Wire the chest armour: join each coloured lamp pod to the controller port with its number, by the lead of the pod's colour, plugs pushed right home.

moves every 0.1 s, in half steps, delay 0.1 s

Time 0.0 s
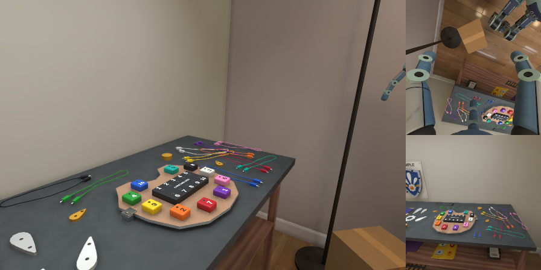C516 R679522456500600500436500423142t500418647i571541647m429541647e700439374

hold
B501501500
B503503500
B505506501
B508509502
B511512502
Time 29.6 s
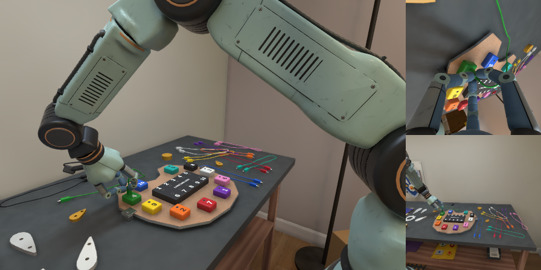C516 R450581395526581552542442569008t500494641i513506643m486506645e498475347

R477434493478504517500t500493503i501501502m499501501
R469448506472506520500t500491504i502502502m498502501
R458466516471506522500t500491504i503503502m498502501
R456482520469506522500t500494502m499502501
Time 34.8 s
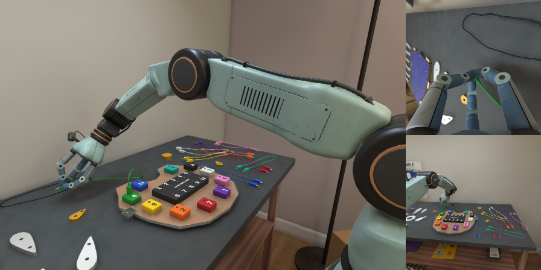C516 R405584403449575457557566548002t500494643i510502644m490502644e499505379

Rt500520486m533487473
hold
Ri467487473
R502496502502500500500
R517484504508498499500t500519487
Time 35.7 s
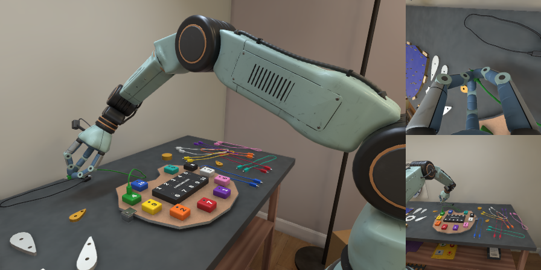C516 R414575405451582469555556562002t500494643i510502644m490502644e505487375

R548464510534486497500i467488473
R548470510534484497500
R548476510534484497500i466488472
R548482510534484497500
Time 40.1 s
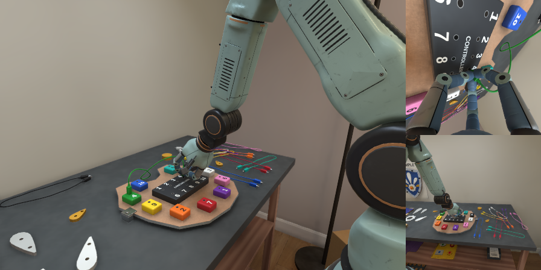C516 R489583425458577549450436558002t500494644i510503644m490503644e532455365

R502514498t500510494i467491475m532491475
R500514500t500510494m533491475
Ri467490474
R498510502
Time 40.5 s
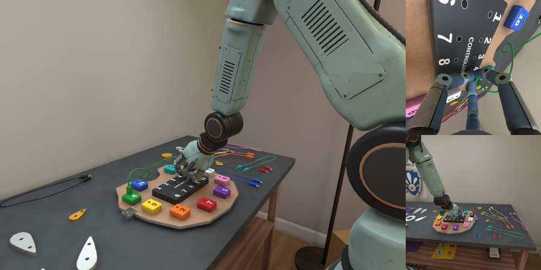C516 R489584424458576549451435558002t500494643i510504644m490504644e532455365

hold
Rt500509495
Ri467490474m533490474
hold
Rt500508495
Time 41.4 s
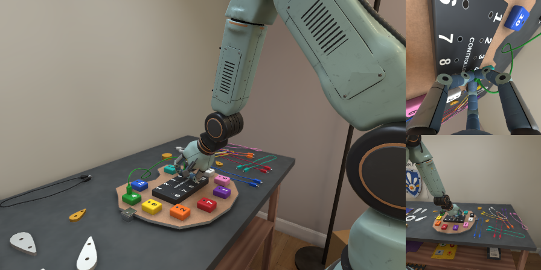C516 R489584424458576549450436558002t500494644i510504644m490504644e532455365

R497504506
R491506505t500507496
R494506499m533491474
R495508495t500508495i466490473
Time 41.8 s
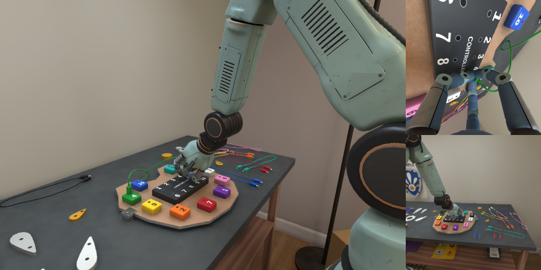C516 R489584425458577549450436558002t500494644i510504644m490504644e532455365

R498508498m534490473
R500510502
Ri465490472
R500508502t500508496i464490471m535489472
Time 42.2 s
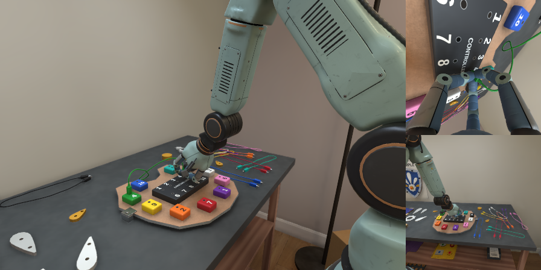C516 R489584424458576549450436558002t500494643i510504644m490505644e532455365

Rm535488471
hold
hold
R500514502t500507496m534489473
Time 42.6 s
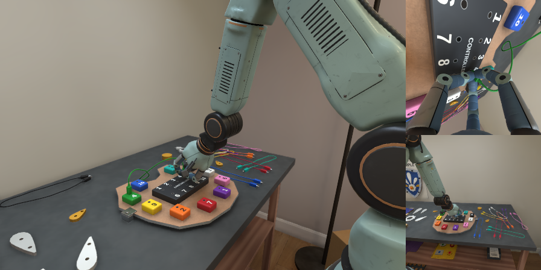C516 R489584424458577549450436558002t500495644i510504644m490505644e532455365

R500520502i465491472
R500522502
R500524502t500517487i471485477m528484478
hold
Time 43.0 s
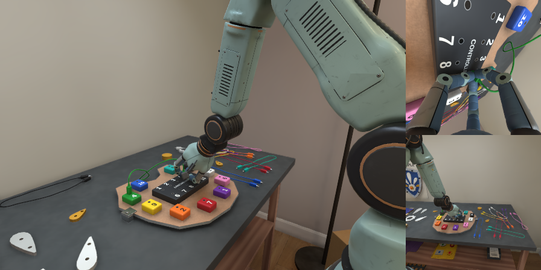C516 R489585424458576549451435558002t500495643i511504644m490505644e531456366

Ri470485476m529484477
Rt500517487i469484474m530483475
R498516500t500518486i467483472m532483472
Rt500519485i467483471m533482471
hold
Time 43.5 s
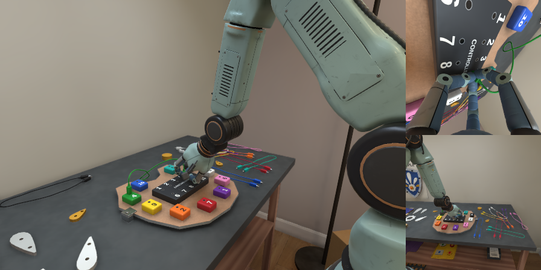C516 R489585424458576549451435558001t500497641i510504644m490505644e531456366

Rt500519485i466482470m533482470
Rm534482470
Rt500515489i473486479m527485479
R498508500t500505497i490494495m510494495
R498500500t500499500i501500500m499500500
Rt500497500i502502500m498501500
R500502502t500496500i504503500m497502500
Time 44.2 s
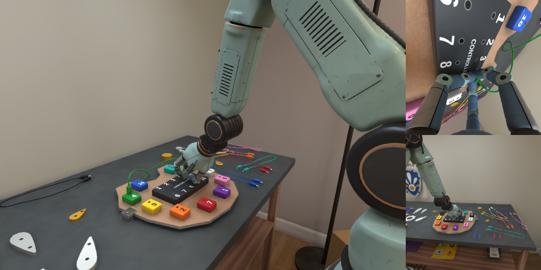C516 R489585424458577549450436558004t500495642i512505645m488505645e531456366

R500498502i503502500m498502500
R500490500
R507470491502500502500t500496501
R514450482504498501500t500492503i502502501m498502501
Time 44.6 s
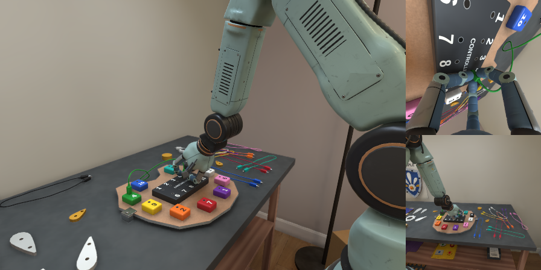C516 R489584425459577549450436559011t500492642i515507644m486507645e532455365

R509436481510490497500t500491504i502502502m498502502
R496430484515480490500t500493503i502502502m498502502
R477440491516472488500t500496501i501502501m498502501
R462456499514468486500t500497500i501501500
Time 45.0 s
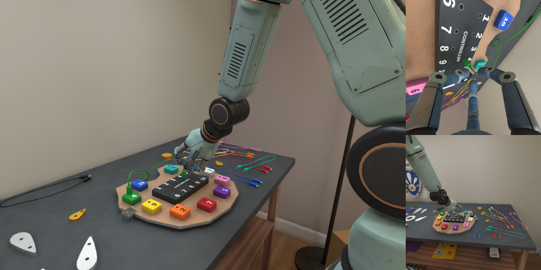C516 R491571421457574551444434550021t500483646i517509646m484509646e539447355

R454468502514468484500t500498500i501501500
R454474502514470482500
R454480502514470482500
R454484502514470482500
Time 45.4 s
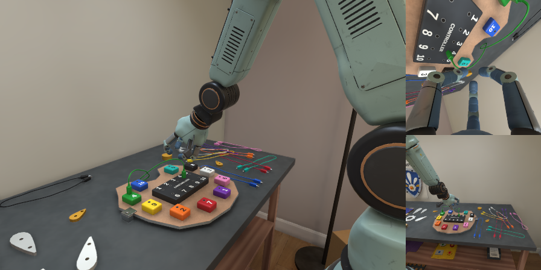C516 R481563421454574548427437528024t500480646i518510646m482510646e541445351

R454488502514470482500
R456490502514470482500
R456492502513470480500
R456494502513470480500
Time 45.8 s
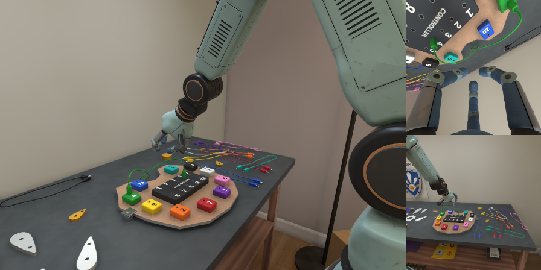C516 R470560421454576545415448500025t500480646i518510646m482510646e537447352

R458498502511470480500
R460500501511472480500
R458498504513472480500
R456498502513472480500
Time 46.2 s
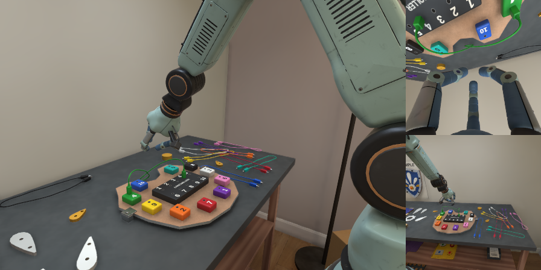C516 R461560422456579543410463477025t500480646i518510646m482510646e533449353

R456500502515472480500
R458502502515472480500
R458500504513472480500
R458500504513472480500
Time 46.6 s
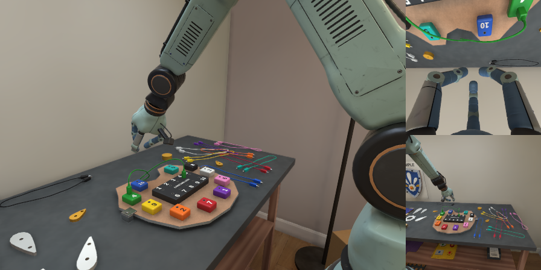C516 R452560422460581542413481455025t500480646i518510646m482510646e528453355

R460502501515472480500
R460504501515472480500
R458502502515472478500
R458502502515474478500
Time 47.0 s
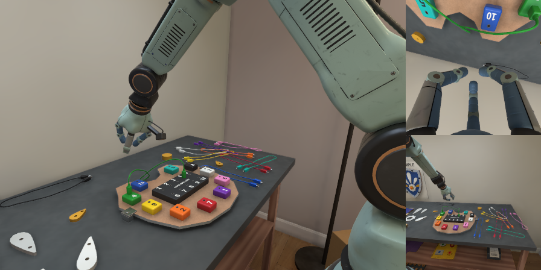C516 R444561423463582543422497438025t500480646i518510646m482510646e523456356

R456502502515474480500
R458504502515474480500
R458506502515474478500
R456508502515474478500
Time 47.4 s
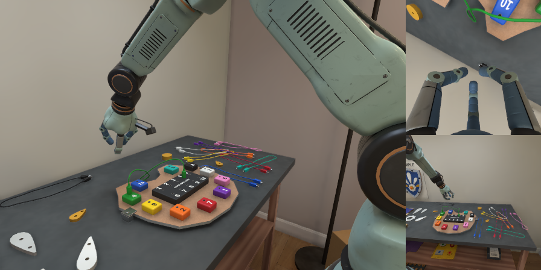C516 R435561423468583545437517424025t500480646i518510646m482510646e517461357

R456512502515474478500
R456516502517474477500
R456518502517476477500
R456522502515476476500
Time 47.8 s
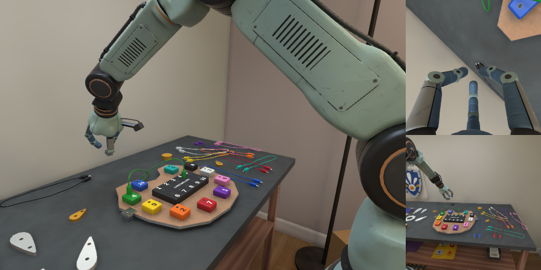C516 R426564424473583549457536417025t500480646i518510646m482510646e509468358

R456528500515476476500
R458532502517478476500
R460536501517478476500
R458542502517478474500
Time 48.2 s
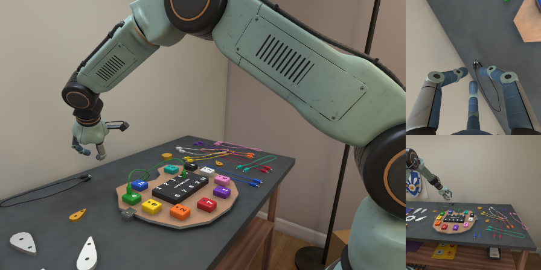C516 R417569424479581555480551416025t500480646i518510646m482510646e500479358

R456548502517478474500
R456554504517480476500
R465554509515484480500
R476548513512488484500
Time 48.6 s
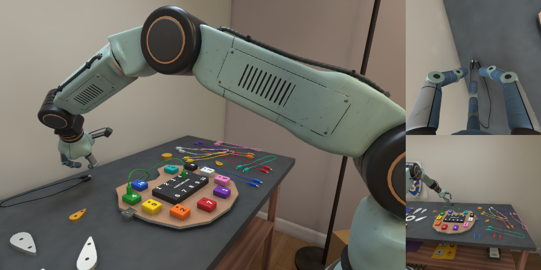C516 R407580425486578561505562422025t500480646i518510646m482510646e490495358

R488538514509494491500
R495526511
R499512506
hold
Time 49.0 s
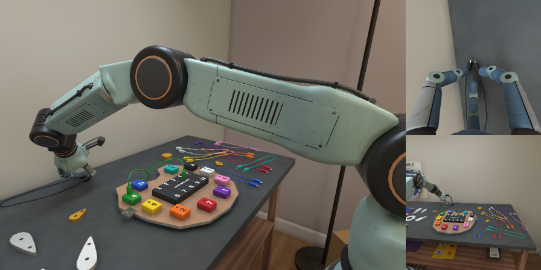C516 R404588428489575565514566426025t500480646i518510646m482510646e486508358

hold
hold
hold
R498510516
R496522531
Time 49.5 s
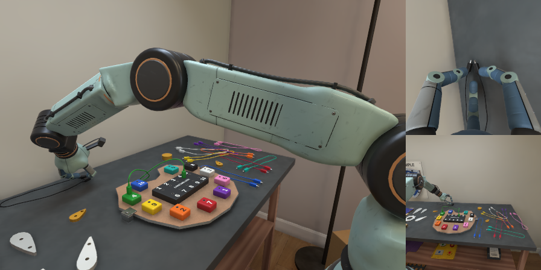C516 R404588428488575565514566427025t500480646i518510646m482510646e486508358

R498528527
R497526510
R498516502
R500508502
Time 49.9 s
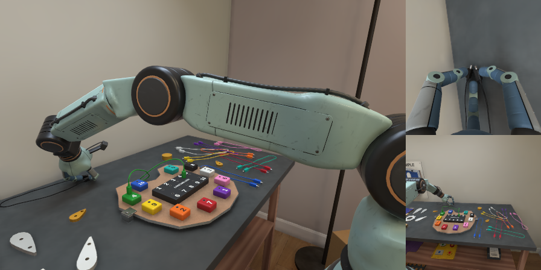C516 R404593433489575565514566426025t500480646i518510646m482510646e486515360

hold
hold
hold
hold
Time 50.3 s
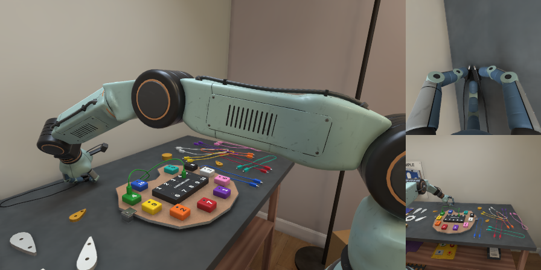C516 R404594433488575565514567427025t500480646i518510646m482510646e485516361

hold
R500492500
R498484502
R497484508
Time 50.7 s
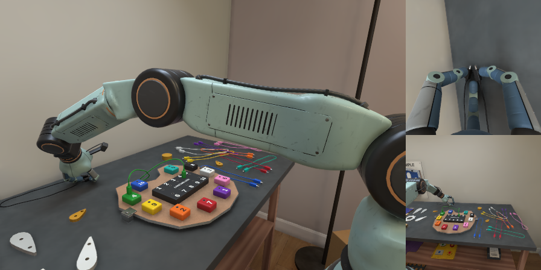C516 R403593433488575565514567427025t500480646i518510646m482510646e486516361

R498494512
R499508510
R499516504
R500514500
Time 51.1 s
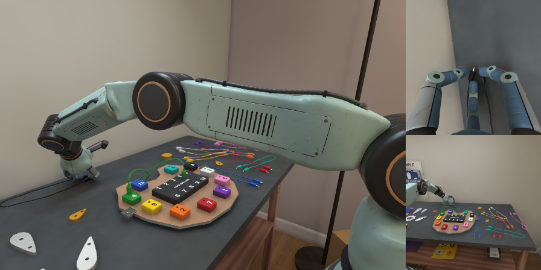C516 R403593435488575565514567427024t500480646i518509646m482510646e486518361

R500510500
hold
Ri500503501
Ri500504502
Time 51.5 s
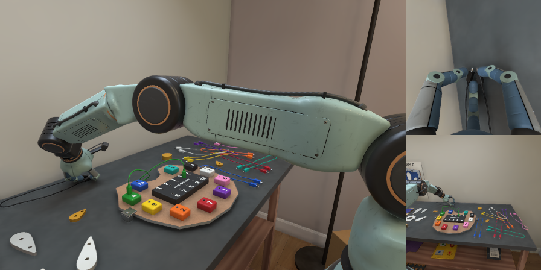C516 R403594435488575566514567427023t500480646i517508646m482510646e485519361

Ri500505502
hold
Ri501506502
R500504500
R501502494i501506502
R503502490i501507502
R501500490i501503501
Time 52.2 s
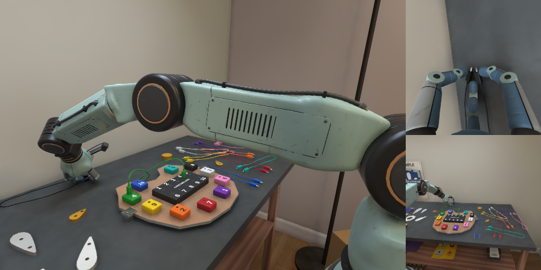C516 R403594435488575566514567427025t500480646i518511647m482510646e486518361

R501502494
hold
R500502500i501502500
hold
